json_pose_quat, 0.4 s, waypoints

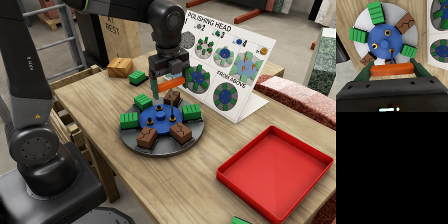R 462 -100 169, 0 0 -100, 99 -13 0, 95. Base. Camera 67 -642 631, 44 63 -64, 79 -61 -6
{"arm": {"position": [0.462, -0.100, 0.169], "rotation": [0.002, -0.753, -0.658, 0.001], "gripper": 0.095}, "base": [0.000, 0.000, 0.000]}

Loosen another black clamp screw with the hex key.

{"arm": {"position": [0.462, -0.100, 0.164], "rotation": [-0.001, -0.935, -0.354, 0.000], "gripper": 0.085}}
